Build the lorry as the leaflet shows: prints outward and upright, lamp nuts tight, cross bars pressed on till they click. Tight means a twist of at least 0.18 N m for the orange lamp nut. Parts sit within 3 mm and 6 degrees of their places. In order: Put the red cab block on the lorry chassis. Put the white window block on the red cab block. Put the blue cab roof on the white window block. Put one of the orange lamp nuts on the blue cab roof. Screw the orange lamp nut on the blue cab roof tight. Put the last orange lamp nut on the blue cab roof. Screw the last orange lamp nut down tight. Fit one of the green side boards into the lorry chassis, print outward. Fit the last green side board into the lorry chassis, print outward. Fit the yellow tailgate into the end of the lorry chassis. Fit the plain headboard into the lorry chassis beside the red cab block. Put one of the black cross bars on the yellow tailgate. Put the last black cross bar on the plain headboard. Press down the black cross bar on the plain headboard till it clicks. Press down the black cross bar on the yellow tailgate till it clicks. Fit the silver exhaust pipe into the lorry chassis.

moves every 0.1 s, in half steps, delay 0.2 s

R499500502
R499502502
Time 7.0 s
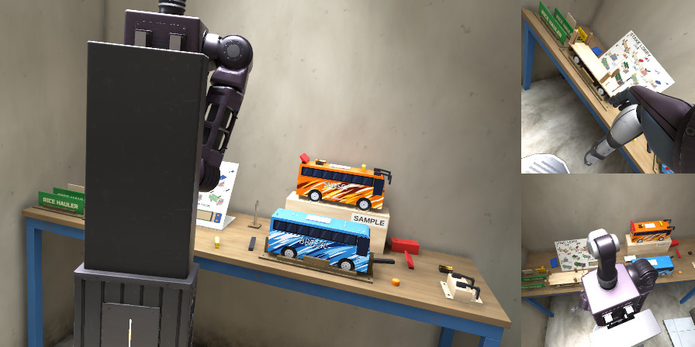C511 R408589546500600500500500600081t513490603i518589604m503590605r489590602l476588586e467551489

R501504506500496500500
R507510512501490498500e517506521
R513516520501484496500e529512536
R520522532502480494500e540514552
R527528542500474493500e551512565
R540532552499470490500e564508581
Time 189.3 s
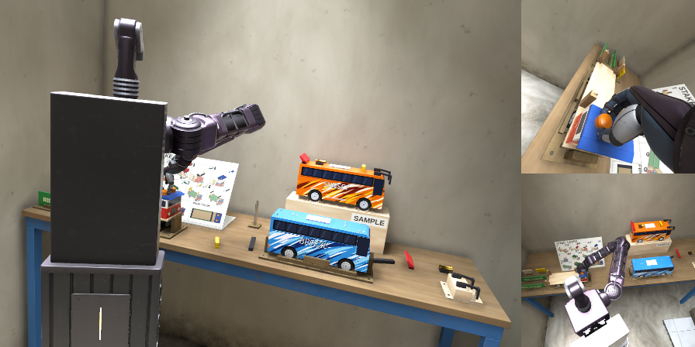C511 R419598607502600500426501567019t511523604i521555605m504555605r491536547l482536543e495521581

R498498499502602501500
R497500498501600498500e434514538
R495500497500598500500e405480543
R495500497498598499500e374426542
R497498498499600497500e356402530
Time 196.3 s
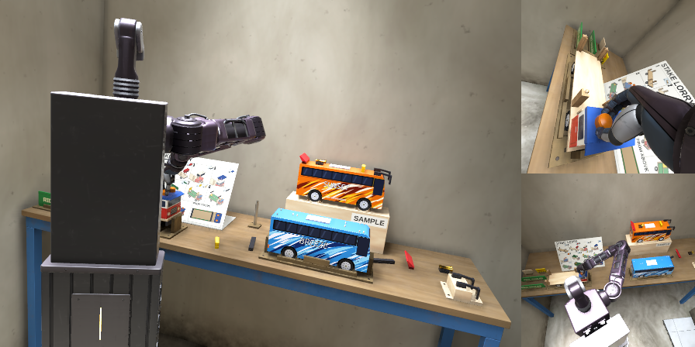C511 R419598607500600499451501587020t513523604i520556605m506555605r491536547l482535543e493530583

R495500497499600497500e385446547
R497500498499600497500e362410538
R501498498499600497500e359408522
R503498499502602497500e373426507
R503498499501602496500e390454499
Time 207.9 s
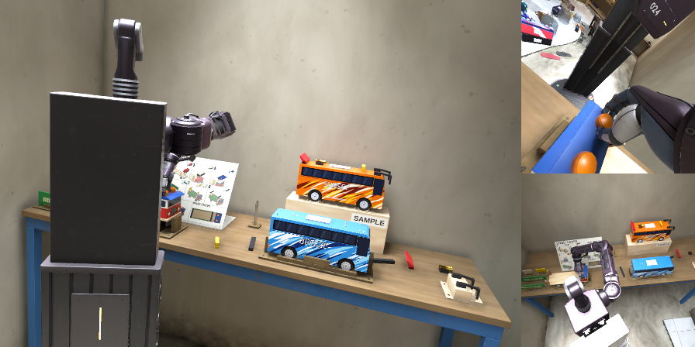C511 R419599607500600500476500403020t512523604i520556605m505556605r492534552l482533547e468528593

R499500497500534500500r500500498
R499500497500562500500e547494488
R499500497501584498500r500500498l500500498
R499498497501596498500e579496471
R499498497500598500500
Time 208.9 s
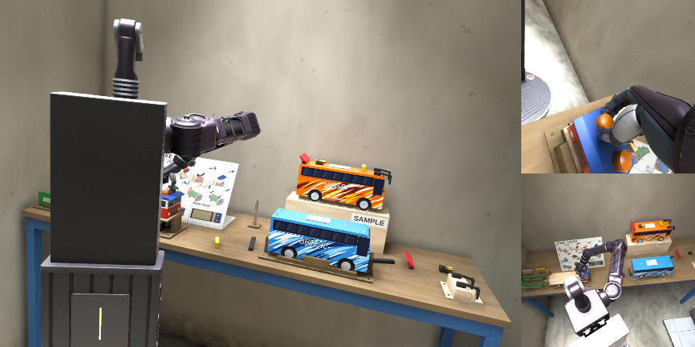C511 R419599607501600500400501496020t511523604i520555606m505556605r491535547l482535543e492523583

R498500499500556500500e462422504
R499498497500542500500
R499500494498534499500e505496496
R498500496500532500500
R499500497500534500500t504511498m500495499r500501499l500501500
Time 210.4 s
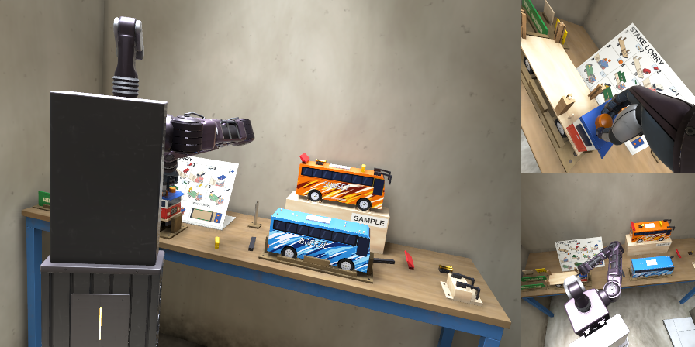C511 R418599606498600499513502599020t512524604i520556606m505556605r491536547l482536543e480528590

R501498498501600496500e372428505
R503500499499600497500e391448495
R503500499499600497500t503509498m500496499e395458488
R498498499499588497500t501504499i500498499m500499499e426476489
R497498498499566497500t499500500i500501500m500502500e458494494
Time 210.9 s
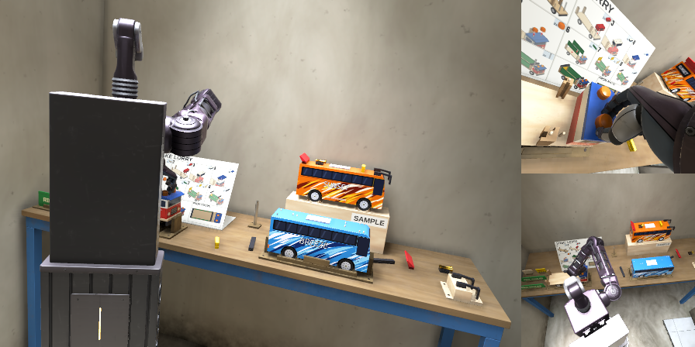C511 R418599607499600500583501555020t513522605i520555605m505555605r491536547l482536543e448508592

R499498497498540499500t500498500i500504500m500503500
R499498497500516500500t501496500i500505500m500505500
R499500497500488500500e497492498
R499500497500462500500m500502500
R499498497500432500500r500500502l500498502
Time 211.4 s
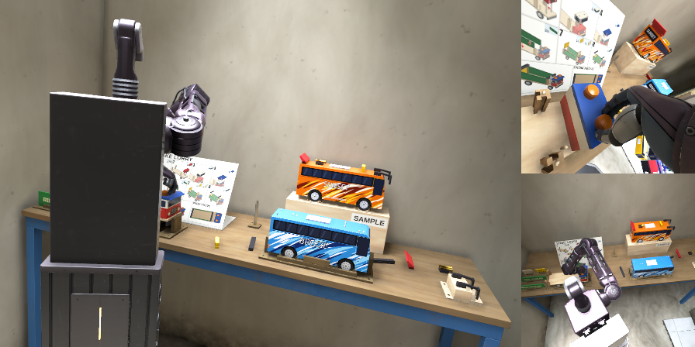C511 R419599607499600500592501540029t513519605i520560605m505561605r491536547l482536543e443507591

R499498497500408500500r500499503l500499502e542488499
R498500496500396500500r500498506l501498505e567500504
R498500496500394500500l500499503e582506503
R498500496499394502500r500500503e612524502
R498500496499394502500r500500502l500500501e638546495
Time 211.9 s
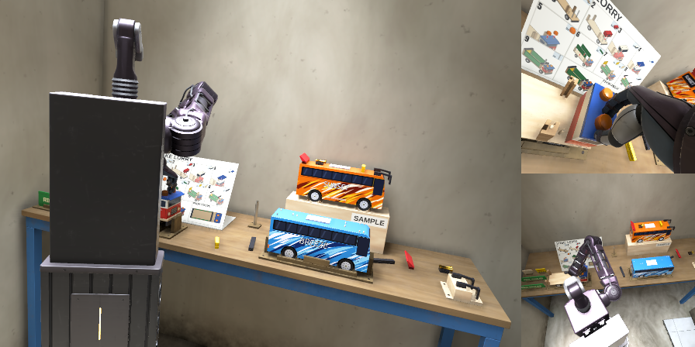C511 R418599607500600499533501594030t513518605i520561605m505560605r492534553l482533547e454505591

R499500497499392502500r500500502l500500501e654564481
R500498500502392501500e646566467
R500498500502392501500r500500502l500500501e626556458
R500500500502392501500l501500501e594540459
R497500501501406503500l501500501e552514472
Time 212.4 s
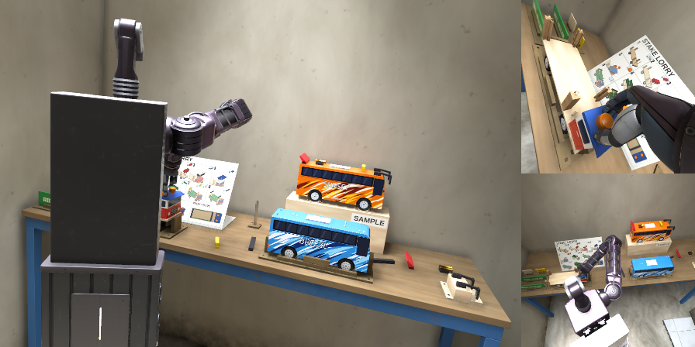C511 R419599606501600499451502587030t513518605i520561605m505560605r492534555l481533548e487518585

R497500501501422503500
R498498499499432502500l500500501
R500498500500442500500e453434510
R499498502500456500500e472466506
R496498502502466501500
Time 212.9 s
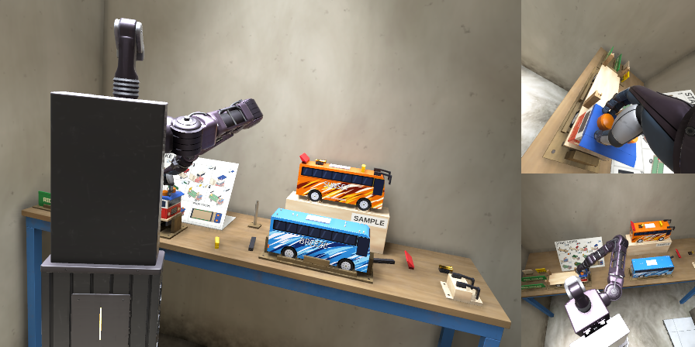C511 R419599606501600499407501537030t513518605i520561605m505560605r492534556l482533550e488511583

R498498499500468500500
R498500496500468500500
R499500497499468502500
R499498497500468500500
R499498497500448500500
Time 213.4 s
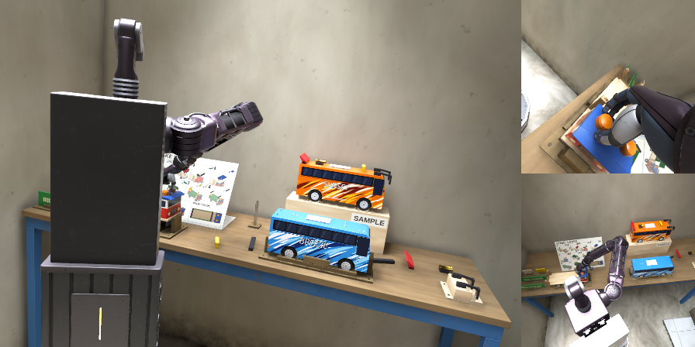C511 R419599607500600500400500507030t513518605i520561605m505560605r492534556l482533550e492520582

R498500499500420500500
R498500499500400500500e462546525
R497500501502394501500
R497498498502392501500e428512536
R499500497500392500500t500502500i500499500m500499500e416504536
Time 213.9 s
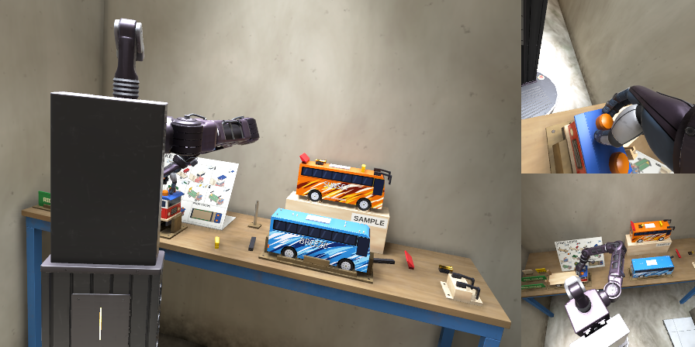C511 R419599607500600500422500438030t513518605i520561605m505560605r492534556l482533550e487531587

R498498499500404500500t500505500i500495500m500495500
R498500499500426500500t500505500
R499500497501454498500t500505500i500495500m500495500
R501500498501478498500t500503499i500499499m500500499r500500499
Rt500507498i500498499m500499499r500500498l500500499e481472504
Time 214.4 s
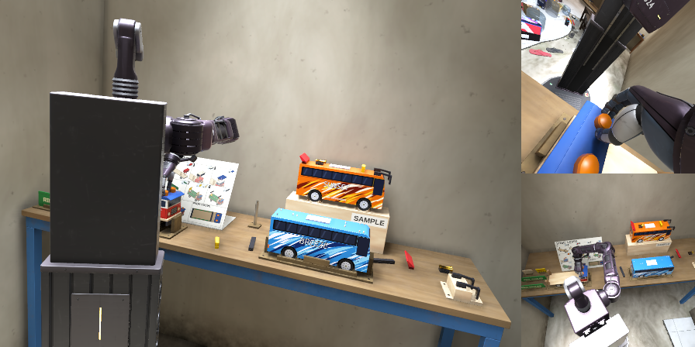C511 R419598607500600500475500403022t513522605i520557606m505556605r492534556l482533550e471532593

Rt501512496i499495498m500496498l501500498
R499498497t501511497r500500497
Ri499494499m500494499l501500498
R501498496500504500500r500500498l500500498
R501498496500522500500r500500498l500500498
R499498497501542498500r500500498l500500498
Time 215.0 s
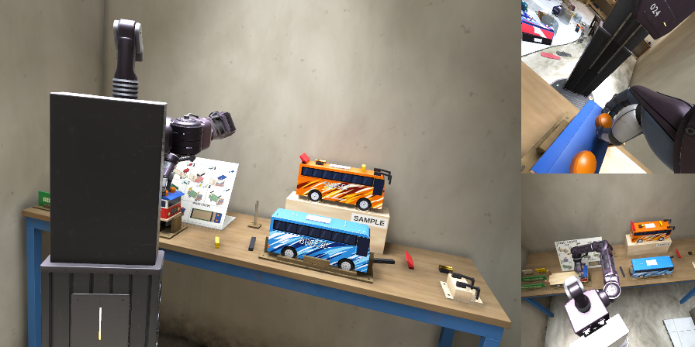C511 R419599607500600500476500403020t513524604i520557605m505556605r492534552l482533547e469528593

R499498497501568498500e554490483
R499498497500588500500r500500498l500501498
R499498497500598500500e580496469
R499498497500600500500
R498500496500600500500m500495498r500501498l500501499
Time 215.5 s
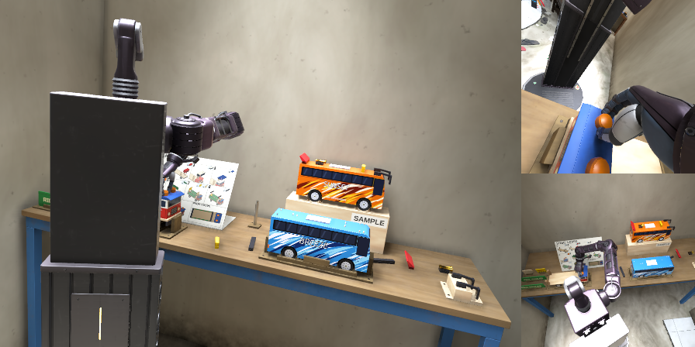C511 R419599607501600500425501434020t512523604i520556605m505556605r492534549l482534544e482527589

R498500496500598500500e554478469
R498498496501586498500e534472477
R498500496501576498500
R498500499502566501500
R499498497502554501500e463420502
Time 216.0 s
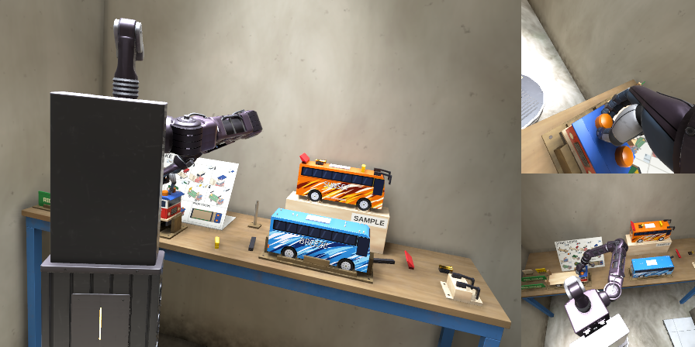C511 R419599607502600500400502499020t511524604i520556605m505556605r492535548l482535543e492520583

R499498494500540500500t504510497r500501499l500500499
R496500495497534501500e518516495
R498500496499534502500
R498498499500536500500
R497500498501548498500
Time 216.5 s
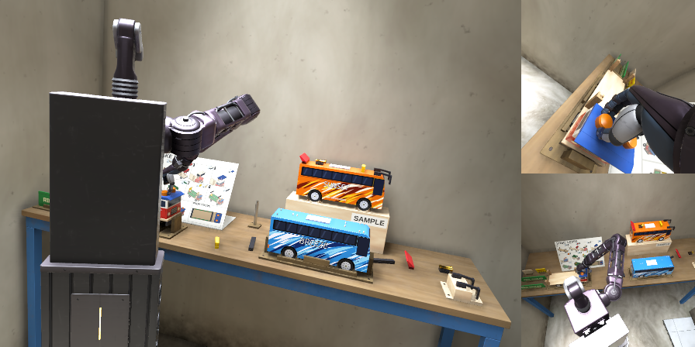C511 R419599606500600499409500541020t512523604i520556605m506556605r492536547l482535543e491515582

R497500498499570497500
R498498499501590498500
R498498499503600499500
R498498499502602501500e450530532
R497498498500600500500
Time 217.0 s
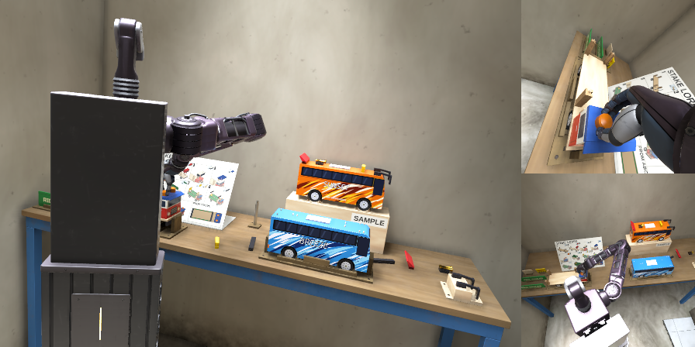C511 R419599606501600499442501581020t513523604i520556605m506556605r492536547l482535542e494530583

R497498498498600499500
R497500498499602497500e358400545
R500498500501602496500e343378531
R502496501501602496500e359408510
R503496499499600497500e390448499
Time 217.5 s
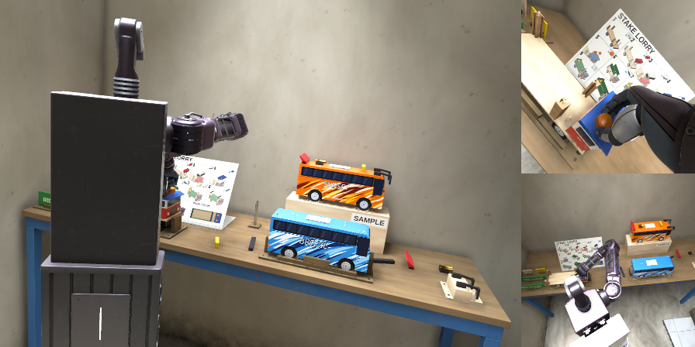C511 R418599606499600499532501595020t514523604i520556605m506555605r492536547l482535542e466517592

R503498499499602497500e410470495
R500498500499592497500t501506499i500497499m500498499e431484495
R498498499499574497500t500501500i500499500m500499500e454494496
R498498499498550499500t500498500i500502500m500502500e469496496
R499498497498528499500t501497500i500504500m500503500
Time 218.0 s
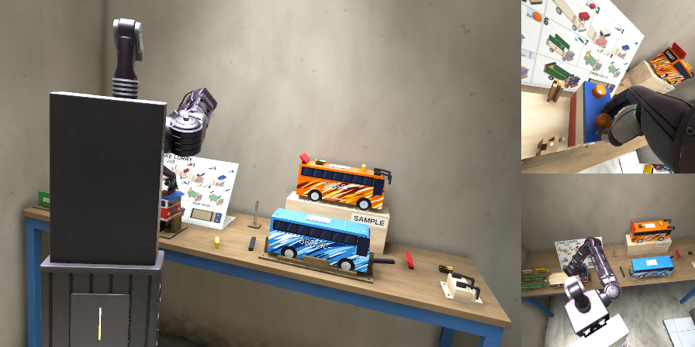C511 R418599607499600500587501549020t513522604i520556605m506555605r492536547l482535542e446509592

R498498499500502500500m500503500e489488495
R498498496500472500500
R498498496498444499500t501501500
R499500494498418499500m500501500
R499500497500402500500t500499500i500501500m500502500r500498502l500499501e544486498
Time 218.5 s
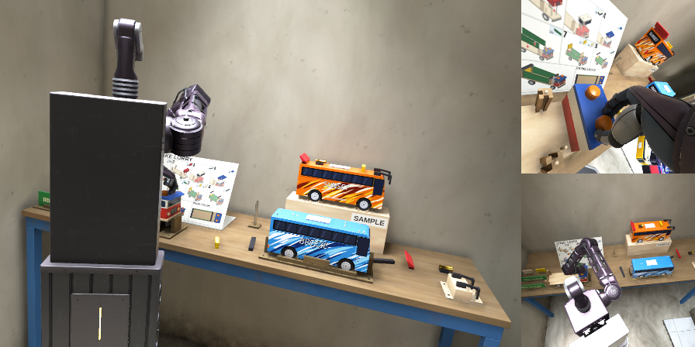C511 R418598607499600500589501546027t513519604i520559605m506558605r492536547l482535542e444507591

R501500496500396500500t500499500r500499505l501498504e571498501
R499498497500396500500r500499504l500499503e584506500
R498498496499394502500r500500503e612526497
R498498496499394502500r500500502l500500501e636548489
R499500497502394501500t499500500l500500501e651566478
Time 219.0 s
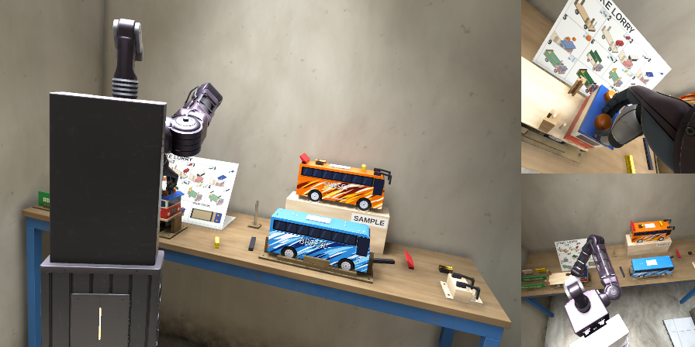C511 R418598606501600499515501599029t513519604i520560605m506560605r492534551l482534546e462506590

R500498500503404502500r500500502e629562468
R500498500502424501500l500500501e593546468
R497498501502448501500r500500502l500500501
Rr500500502l501499503
Re512504496
